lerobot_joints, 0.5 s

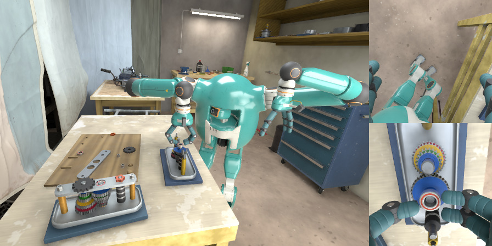R joints 104 64 -61 116 96 -96 -43, 455 -142 118, 1 1 -100, -48 88 0, 25, tips 0 -22 129, 12 21 131, -12 20 131. L joints 115 89 -56 131 -62 100 26, 358 231 218, 0 0 -100, 69 -73 0, 126, tips 0 75 145, 12 -74 147, -12 -74 147. Torso joints 385. Base. Camera 1170 75 503, -90 -26 -36, -30 95 7
{"right_j1.pos": 104.3, "right_j2.pos": 64.1, "right_j3.pos": -61.1, "right_j4.pos": 115.6, "right_j5.pos": 95.5, "right_j6.pos": -96.4, "right_j7.pos": -43.2, "right_grip.pos": 20, "right_thumb_x.pos": 0.0, "right_thumb_y.pos": -21.6, "right_thumb_z.pos": 129.4, "right_index_x.pos": 11.5, "right_index_y.pos": 20.6, "right_index_z.pos": 131.1, "right_middle_x.pos": -11.5, "right_middle_y.pos": 19.8, "right_middle_z.pos": 130.6, "left_j1.pos": 114.7, "left_j2.pos": 89.0, "left_j3.pos": -56.1, "left_j4.pos": 130.8, "left_j5.pos": -62.0, "left_j6.pos": 100.2, "left_j7.pos": 26.4, "left_grip.pos": 100, "left_thumb_x.pos": 0.0, "left_thumb_y.pos": 75.1, "left_thumb_z.pos": 145.4, "left_index_x.pos": 11.5, "left_index_y.pos": -74.1, "left_index_z.pos": 146.5, "left_middle_x.pos": -11.5, "left_middle_y.pos": -74.1, "left_middle_z.pos": 146.5, "t1.pos": 384.5, "forward.pos": 0.0, "left.pos": 0.0, "turn_left.pos": 0.0}

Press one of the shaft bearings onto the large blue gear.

{"right_j1.pos": 104.5, "right_j2.pos": 64.2, "right_j3.pos": -60.9, "right_j4.pos": 115.5, "right_j5.pos": 95.9, "right_j6.pos": -96.7, "right_j7.pos": -43.2, "right_grip.pos": 11, "right_thumb_x.pos": 0.0, "right_thumb_y.pos": -16.6, "right_thumb_z.pos": 129.4, "right_index_x.pos": 11.5, "right_index_y.pos": 14.4, "right_index_z.pos": 131.0, "right_middle_x.pos": -11.5, "right_middle_y.pos": 15.0, "right_middle_z.pos": 130.7, "left_j1.pos": 114.7, "left_j2.pos": 89.0, "left_j3.pos": -56.1, "left_j4.pos": 130.8, "left_j5.pos": -62.0, "left_j6.pos": 100.3, "left_j7.pos": 26.4, "left_grip.pos": 100, "left_thumb_x.pos": 0.0, "left_thumb_y.pos": 75.1, "left_thumb_z.pos": 145.4, "left_index_x.pos": 11.5, "left_index_y.pos": -74.1, "left_index_z.pos": 146.5, "left_middle_x.pos": -11.5, "left_middle_y.pos": -74.1, "left_middle_z.pos": 146.5, "t1.pos": 384.5, "forward.pos": 0.0, "left.pos": 0.0, "turn_left.pos": 0.0}
